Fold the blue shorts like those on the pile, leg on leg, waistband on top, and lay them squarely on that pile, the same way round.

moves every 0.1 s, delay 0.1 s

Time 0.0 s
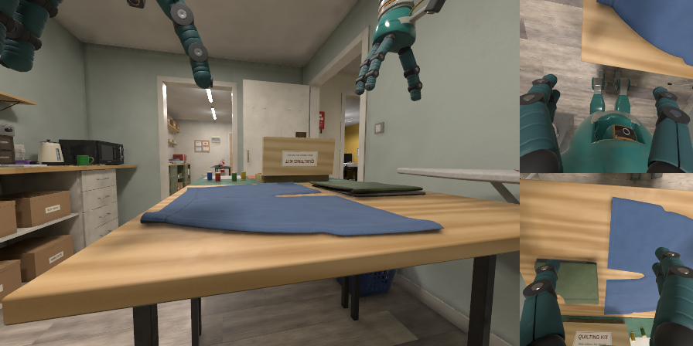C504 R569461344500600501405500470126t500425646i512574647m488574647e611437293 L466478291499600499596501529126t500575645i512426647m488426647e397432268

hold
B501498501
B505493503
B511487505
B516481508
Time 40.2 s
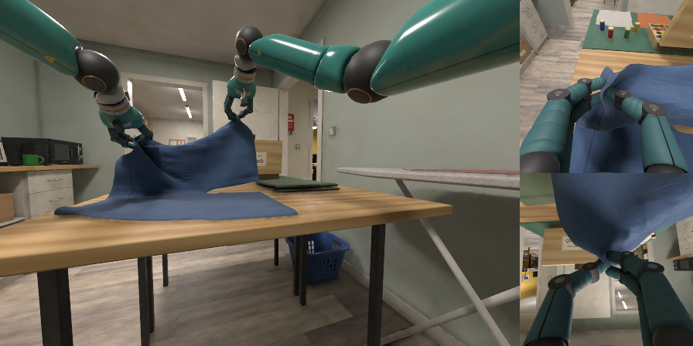C504 R478458409475556579405500470000t500494643i512507645m488505644e548462328 L404486386474550583595500530000t500506642i512492644m488491645e396437270

R500507500 L501504498
R500510499 L501505498
R501513498 L501506497
R501514497 L501507495501500500500
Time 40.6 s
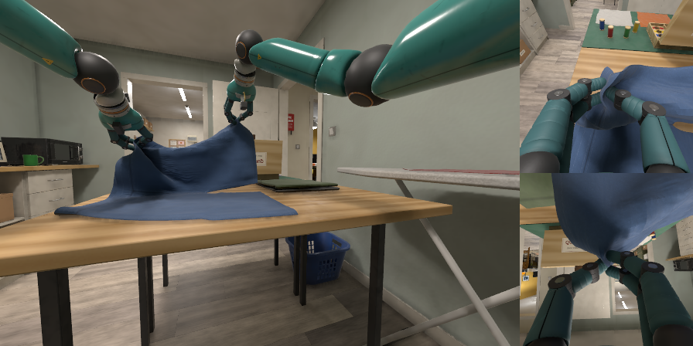C504 R478461409475556579405500470000t500494643i512507645m488505644e550465328 L404488386474550583595500530000t500506642i512492644m488491645e395438270

R502514494 L502507493
R503514489 L502507491501500500500
R505513483e518508500 L504507490
R507513479 L504508488501500500500
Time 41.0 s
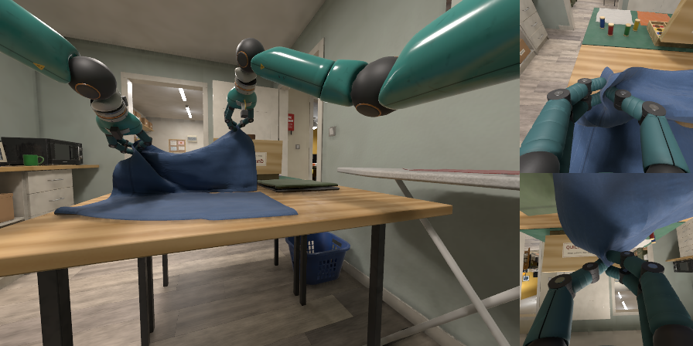C504 R479468405475555579405500470000t500494643i512507645m488505644e555469328 L405491382474549583595500530000t500506642i512492644m488491645e392439268

R507513477 L504507487
R506513477500500500500 L504508487501500501500
R506513478 L504509488501500501500
R507514480 L503509489501500500500
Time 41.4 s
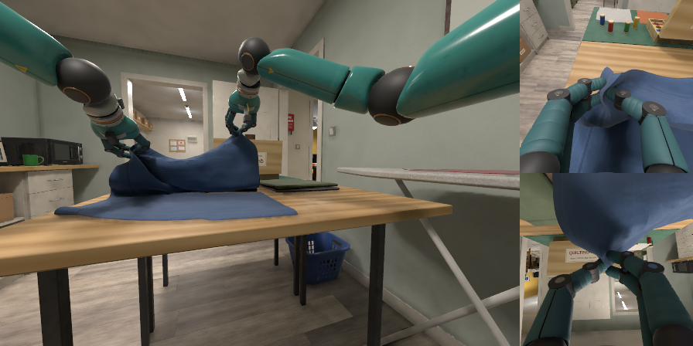C504 R482473395475555580405500470000t500494643i512507645m488505644e563473328 L407495377473547584595500530000t500506642i512492644m488491645e389440266

R506516481 L504509489501500500500
R505517481500500500500 L504510489e497502498
R505517481 L503510490501500500500e497502498
R505517482 L503510490502500501500e496502497
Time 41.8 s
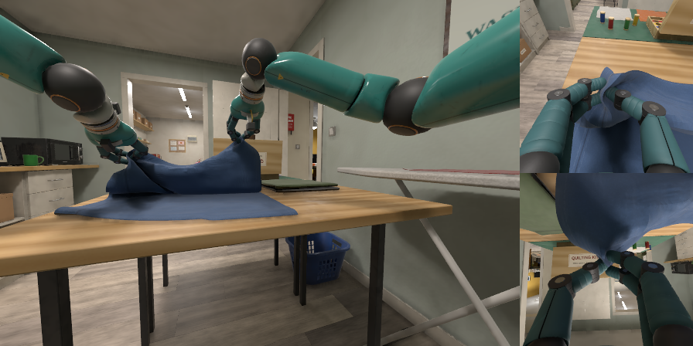C504 R485480387475554580405500470000t500494643i512507645m488505644e568478327 L408499372473546585595500530000t500506642i512492644m488491645e387441264

R505518483500500500500 L503511489e496504498
R505518483 L504511489
R506517483501500500500 L504510490501500500500
R506518482 L503509490
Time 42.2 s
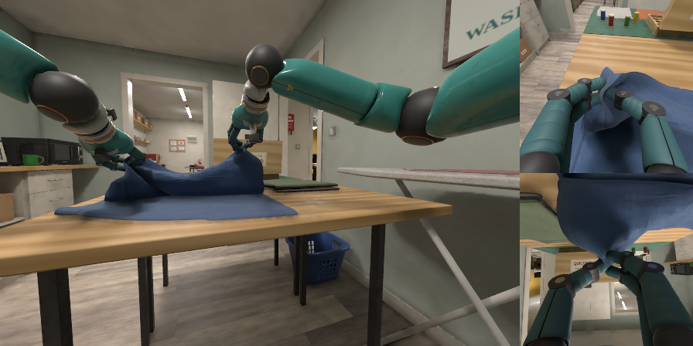C504 R487488379475554580405500470000t500494643i512507645m488505644e573483326 L410503367473544586595500530000t500506642i512492644m488491645e386443264

R505518482 L503510489501500500500
R505517482e509506497 L503510489
R505516483 L503509490501500501500
R505515485 L503508491
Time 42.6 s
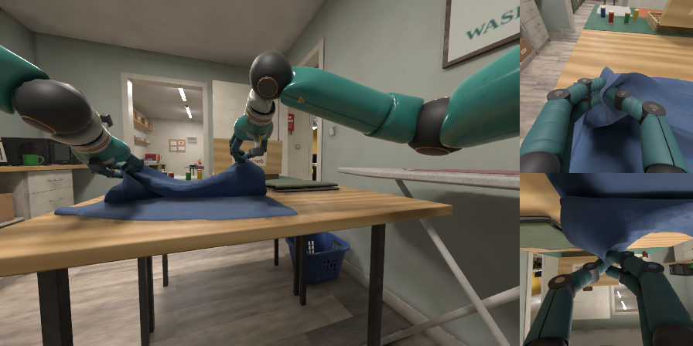C504 R489496371475553581405500470000t500494643i512507645m488505644e577486324 L411507363473543586595500530000t500506642i512492644m488491645e384446263

R504513487 L503508492501500500500
R503510489 L502506494
R503509491 L502505495
R502507492 L501504495
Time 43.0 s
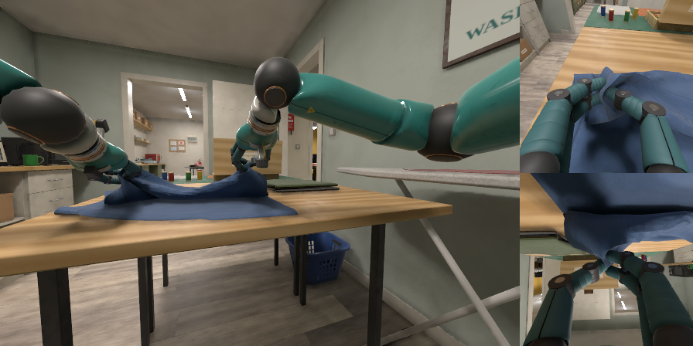C504 R491501366475553581405500470000t500494643i512507645m488505644e579489323 L412510359473541587595500530000t500506642i512492644m488491645e383447263

R502505494 L501503496501500500500
R501504496 L501502498
L500501499
hold
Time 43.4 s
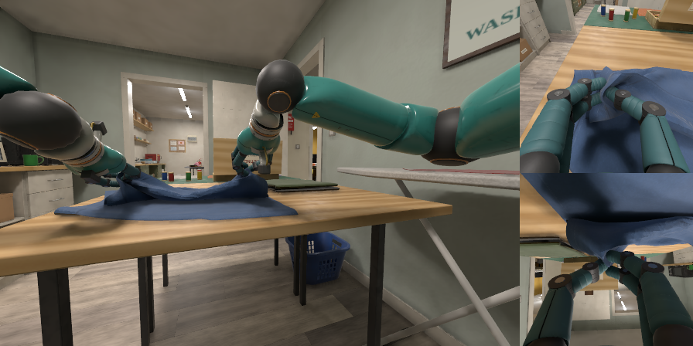C504 R492503364475553581405500470000t500494643i512507645m488505644e579490323 L413512358473541587595499530000t500506642i512492644m488491645e383448263

R500500500 L500500500
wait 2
R501501498 L500500499
R502503496 L500501498
R503505494 L500502496499500500500
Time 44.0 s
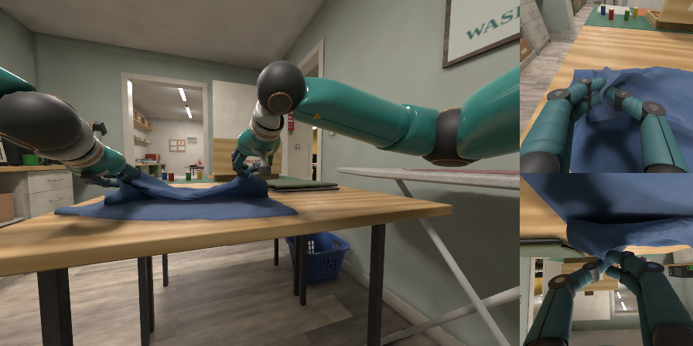C504 R492504363475553581405500470000t500494643i512507645m488505644e579490322 L413512358473541587595499530000t500506642i512492644m488491645e383448263

R503507491 L501503495
R504509488 L501503493
R505510487499500500500e506502497 L501504492499500500500e501498498
R506510486 L501505492
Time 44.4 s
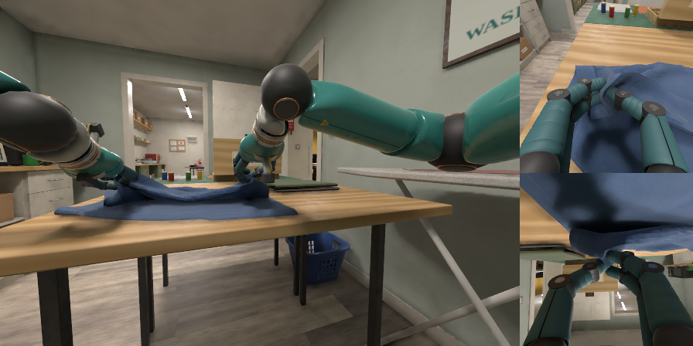C504 R494508358474554580405500470000t500494643i512507645m488505644e581492321 L413513355473542587595500530000t500506642i512492644m488491645e382448262

R507510485499500499500 L502504492499500500500
R507511485 L501505491
R506510485499500500500 L501504491499500499500
R506509485498500500500 L501504492
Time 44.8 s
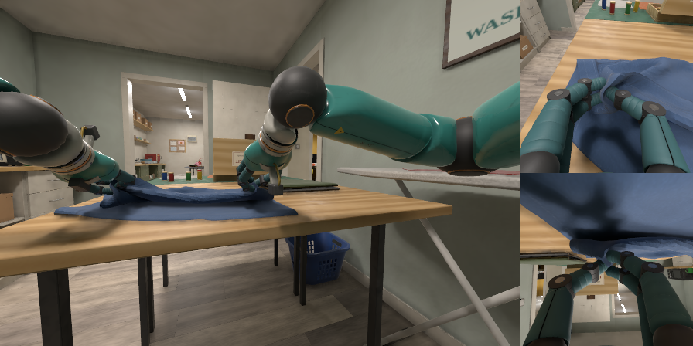C504 R497513351475555579405500470000t500494643i512507645m488505644e583495320 L414516351473543586595500530000t500506642i512492644m488491645e381449261

R507508485 L502504492499500500500
R508509484499500499500 L501504491499500500500
R507508484499500499500 L501504491499500500500
R506506486 L501503493
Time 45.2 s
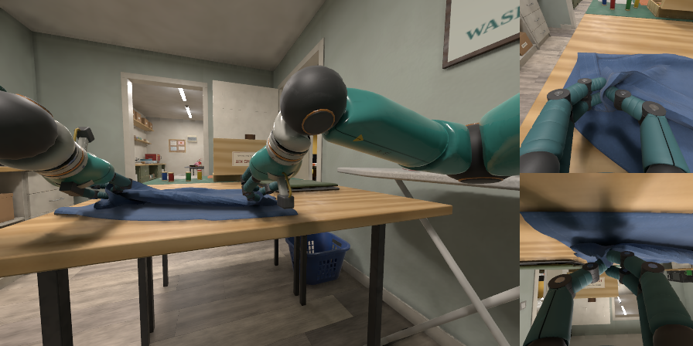C504 R500516345475556579405500470000t500494642i512507645m488505644e585498318 L414517347473544585595500530000t500506642i512492644m488491645e380449260

R505505489499500500500i500481491 L500503495499500500500
R503504493 L500502496
R502503495e500506498 L500501497
Rt500521487i500481490m500484492e500506498
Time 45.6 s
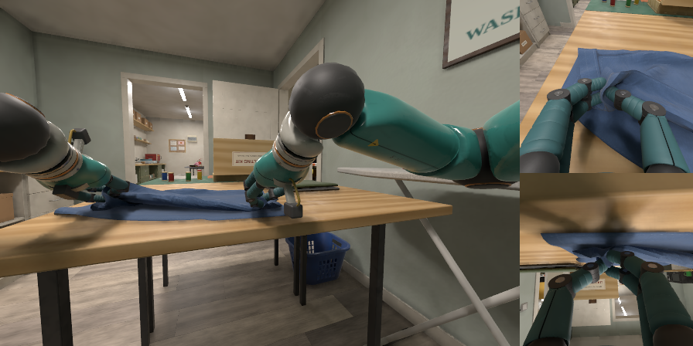C504 R501518341475557578405500470000t500494642i512507645m488505644e586500317 L415518345473545585595500530000t500506642i512492644m488491645e380450260

R501500499
R501500500
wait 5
R500498502 L499499501
R499496505 L499498502
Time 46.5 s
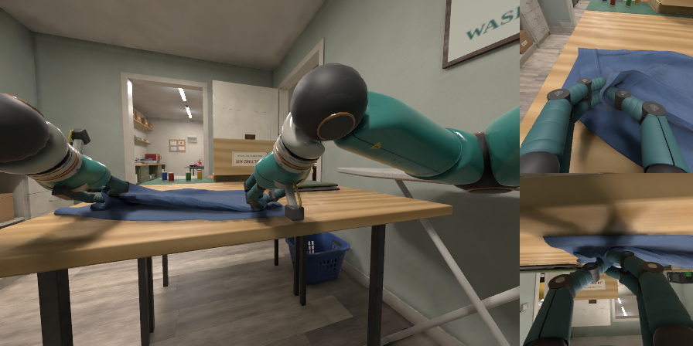C504 R501518341475557578405500470000t500495642i512507645m488505644e586500317 L415518345473545585595500530000t500506642i512492644m488492645e380450260

R498493507 L499496504
R497490509 L499495506
R496488512 L498493507
R495487515 L498492508499500499500
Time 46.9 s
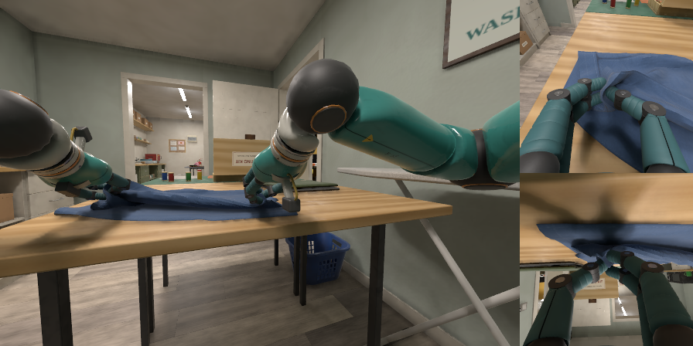C504 R500515344475557578405500470000t500495642i512507645m488505644e585498318 L414516347473545585595500530000t500506642i512492644m488491645e380449260

R493484517 L497491510e505490501
R492481519 L497490511e506490502
R492479522 L498488513e503494501
R491477525 L497487514499500500500
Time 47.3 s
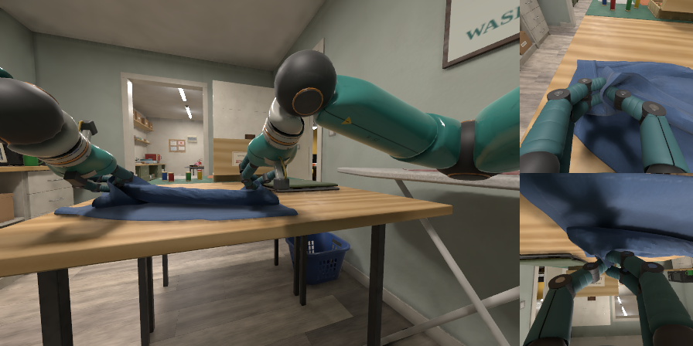C504 R497507352475557578405500470000t500495642i512507645m488505644e582493321 L413512352473546585595500530000t500506642i512492644m488491645e382445260

R490475527 L496485516
R489472528501500500500e489482508 L496484517
R489471528 L496484517
R490470529 L496484517499500500500
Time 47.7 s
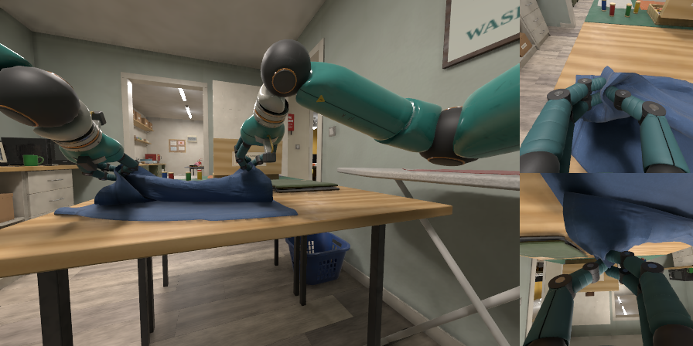C504 R492496364475557578405500470000t500495642i512507645m488505644e577486324 L411506359473547584595500530000t500506642i512492644m488491645e383442261

R490469529 L496483518
R490469529 L495484518e508491504
R490470529 L495484517500500499500
R490470530 L495484517
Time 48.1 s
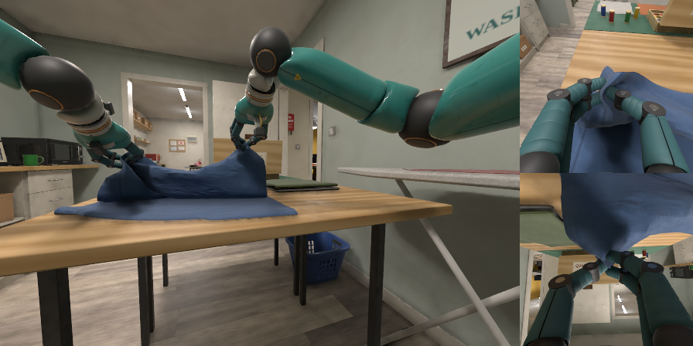C504 R488482377475557578405500470000t500495642i512507645m488505644e570479327 L409499367473548584595500530000t500506642i512492644m488491645e387439262

R490471530501500501500 L495485518
R490471530 L495485519499500500500
R491475528501500500500 L495487517
R492478527 L495489516
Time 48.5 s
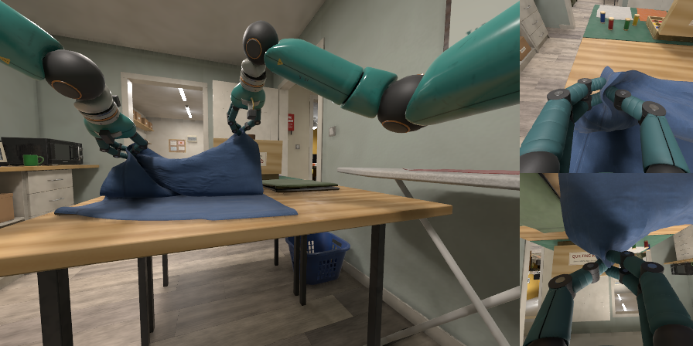C504 R484470390475557578405500470000t500495642i512507645m488505644e561472328 L407492375474549583595500530000t500506642i512492644m488491645e390437265

R492482525 L495491515
R493485524 L495493514
R494489521 L496494512
R495491519 L497495510499500500500
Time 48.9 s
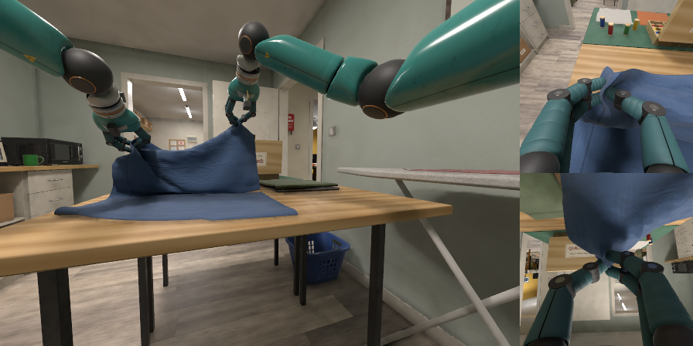C504 R481462401475557578405500470000t500495642i512507645m488505644e553467328 L405488382474549583595500530000t500506642i512492644m488491645e393438268

R496493516 L497496508e507497505
R496494512 L498497507
R498496509501500500500 L499497505
R498497507 L498498504
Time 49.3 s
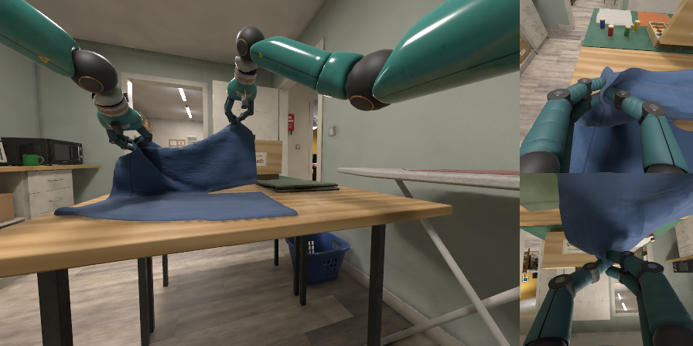C504 R479460408475557579405500470000t500495642i512507645m488505644e549465328 L404487385474550583595500530000t500506642i512492644m488491645e395437269

R499500504 L499500502
R500503500 L500502500
R501507499 L501504498
R501509498 L501505497
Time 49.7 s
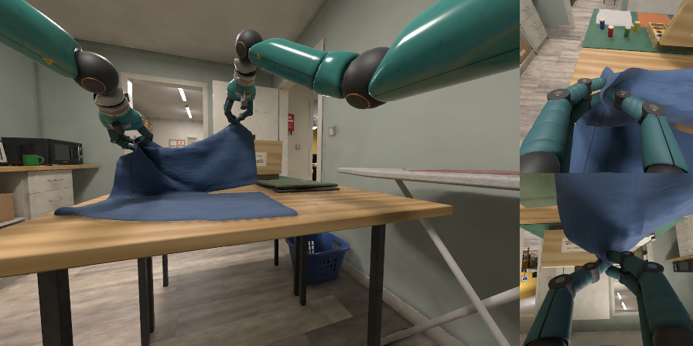C504 R478460409475556579405500470000t500495642i512507645m488505644e548465328 L404487386474550583595500530000t500506642i512492644m488491645e395438270

R501511497 L501505497
R502513495 L501506496501500500500
R503513492 L501506494
R504513488501500501500e515508501 L502506492
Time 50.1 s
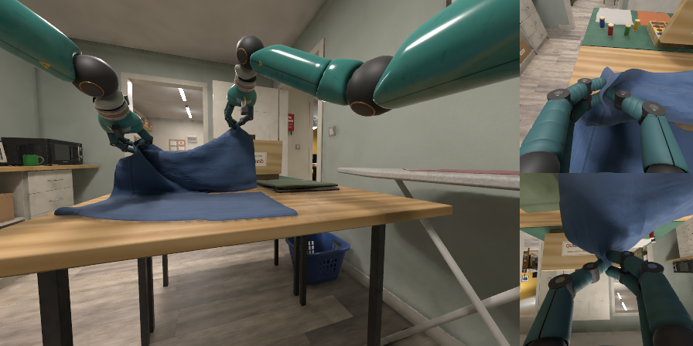C504 R479466407475556579405500470000t500495642i512507645m488505644e552469328 L404490384474549583595500530000t500506642i512492644m488491645e393439269

R505512483 L502507491
R507512479500500500500 L503507489501500500500
R507512478 L503507487
R507513477 L503507487
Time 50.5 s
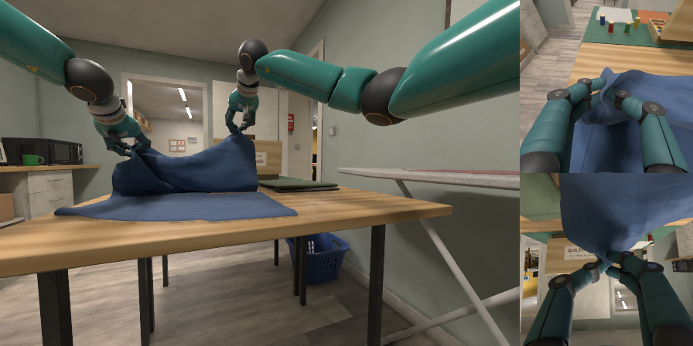C504 R481471399475555580405500470000t500495642i512507645m488505644e559473328 L405493380474548584595500530000t500506642i512492644m488491645e391439267

R507514478 L503508488501500501500
R507515479 L503509488
R506517480500500500500 L503510488e496501496
R506518481 L502509489e496501496
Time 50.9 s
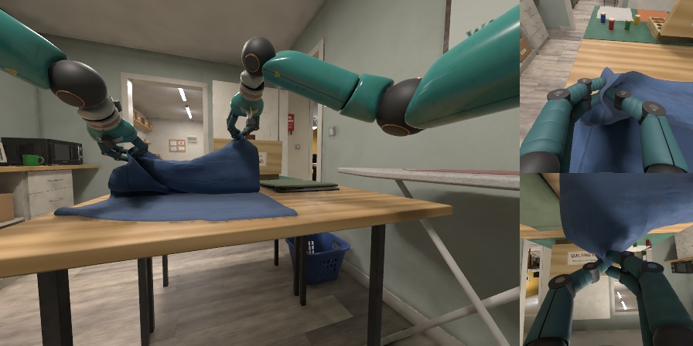C504 R484478390475555580405500470000t500495642i512507645m488505644e566479327 L407497374473547584595500530000t500506642i512492644m488491645e388440265

R506518482500500500500 L502509490501500500500e496504498
R506517482 L502510490e496504498
R506518482 L502511489
R506518482500500500500 L503510489501500500500
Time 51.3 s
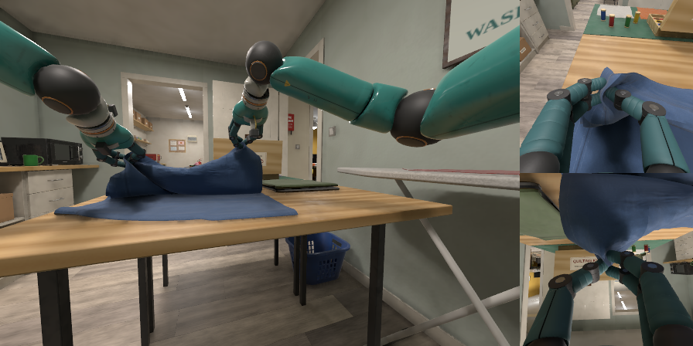C504 R487486381474554580405500470000t500495642i512507645m488505644e571483326 L408501369473546584595500530000t500506642i512492644m488491645e386442263

R506519481 L503510489
R506518482 L502510490501500501500
R506518482500500500500e511507496 L502510489
R506518481 L503510489
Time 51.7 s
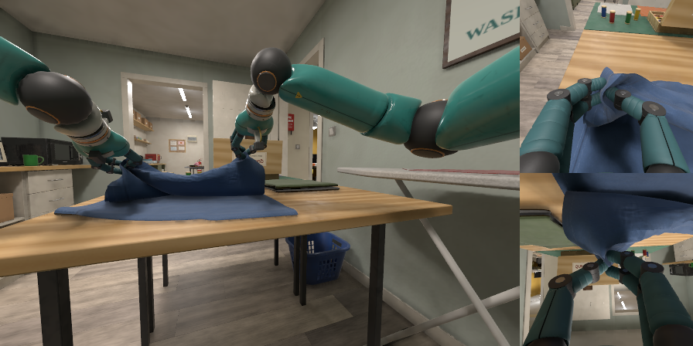C504 R490494373474554580405500470000t500495642i512507645m488505644e576487324 L409506364473545585595500530000t500506642i512492644m488491645e384444262

R506518481 L503509489501500500500
R506518482500500500500 L503510489
R506518482 L502510489
R506517483 L502508490501500500500
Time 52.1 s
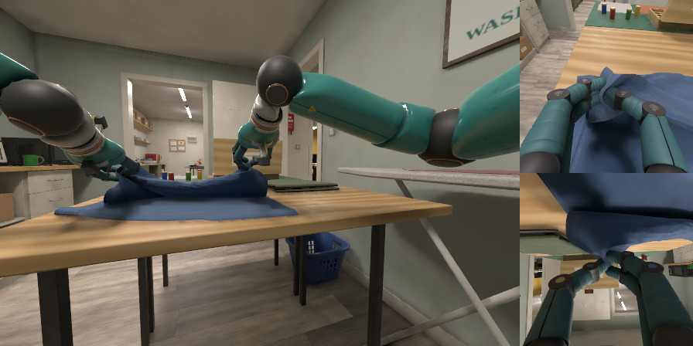C504 R493502364474554580405500470000t500495642i512507645m488505644e579492322 L410510359473544586595500530000t500506642i512492644m488491645e382447261

R506515485 L502507491
R505514486 L502508492e501500501
R504512488 L502507493e501500501
R504510490501500500500 L502505495501500501500
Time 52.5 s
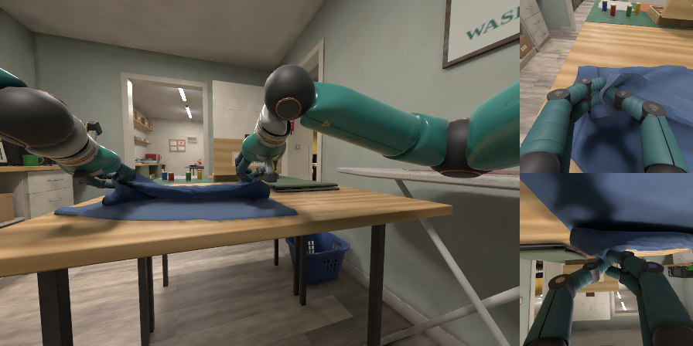C504 R495508359474554580405500470000t500495642i512507645m488505644e582496320 L411513356473543586595500530000t500506642i512492644m488491645e382448261

R503509492e504502498 L501505495
R502507493 L501504496
R501504495 L500503497
R501504497 L500502498
